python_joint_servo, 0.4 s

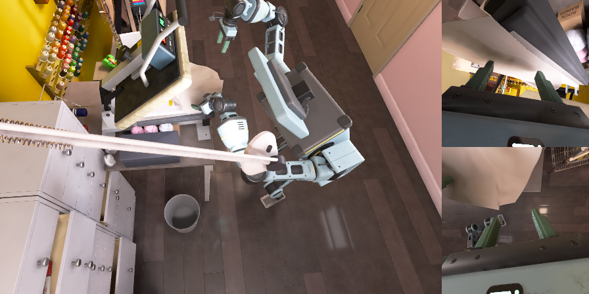R joints 92 128 -20 117 126 -103 17, 244 -500 1118, 23 -3 -97, -13 -99 0, 62. L joints 122 -14 -76 84 -119 58 -147, 440 -315 988, 27 -75 -60, 94 35 -2, 80. Torso joints 307. Camera 727 413 1986, -24 -40 -88, -90 42 5
right.servo_j([1.606, 2.227, -0.354, 2.039, 2.202, -1.803, 0.295])
right.gripper.move(0.062)
left.servo_j([2.127, -0.252, -1.322, 1.466, -2.076, 1.006, -2.559])
left.gripper.move(0.080)
torso.move(0.307)

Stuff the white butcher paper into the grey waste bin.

left.servo_j([2.098, -0.233, -1.349, 1.505, -2.129, 0.982, -2.527])
